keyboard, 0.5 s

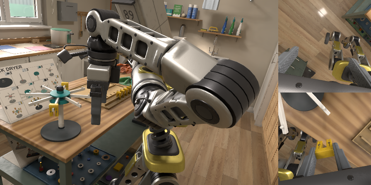R -182 376 1036, 0 100 0, -38 0 93, 35. L -75 243 470, 0 100 0, -4 0 100, 110. Base. Camera 631, 4 37 93, 99 -11 0

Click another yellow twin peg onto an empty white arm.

R> a22 r19 s92 e11 x10
